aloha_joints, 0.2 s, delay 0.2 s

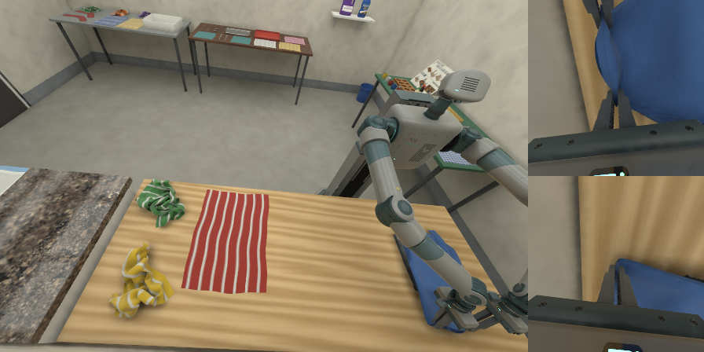R joints 82 5 -98 55 -102 60 -37, 819 19 830, 31 14 -94, -95 1 -32, 6. L joints 91 24 -117 66 97 -46 -49, 818 165 829, 31 -18 -94, -95 1 -31, 9. Torso joints 696. Base. Camera 891 -792 1752, -63 5 -77, -5 99 11
[1.587, 0.412, -2.037, 1.156, 1.691, -0.802, -0.858, 0.07, 1.432, 0.094, -1.714, 0.953, -1.776, 1.050, -0.645, 0.05, 0.696, 0.000, 0.000, 0.000]

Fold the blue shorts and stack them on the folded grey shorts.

[1.587, 0.411, -2.031, 1.148, 1.701, -0.811, -0.869, 0.04, 1.431, 0.094, -1.713, 0.948, -1.773, 1.050, -0.651, 0.04, 0.696, 0.000, 0.000, 0.000]
